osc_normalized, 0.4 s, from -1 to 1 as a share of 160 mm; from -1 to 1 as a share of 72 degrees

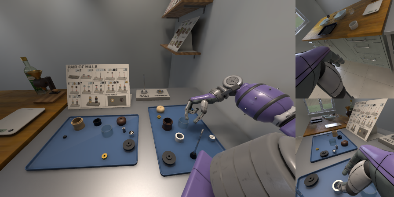R 216 -480 1017, -3 64 -77, 99 9 3, 9, tips 15 30 124, 15 65 126, 7 44 75, -10 40 66. L 328 498 1136, 0 0 -100, -100 0 0, 96, tips 15 12 123, 21 -106 124, 4 -106 125, -13 -107 122. Base. Head -52 31. Camera 141 -71 1343, 53 -67 -51, -78 -62 0

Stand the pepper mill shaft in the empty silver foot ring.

[-0.272, 0.242, -0.118, -0.001, -0.003, 0.065, 0.80, 0.000, 0.000, 0.000, 0.000, 0.000, 0.000, 0.000, 0.000, 0.000, 0.000, 0.000, 0.000, 0.000, 0.000, 0.000, 0.000, 0.000, 0.000, -1.00, 0.000, 0.000, 0.000, 0.000, 0.000, 0.000, 0.000, 0.000, 0.000, 0.000, 0.000, 0.000, 0.000, 0.000, 0.000, 0.000, 0.000]
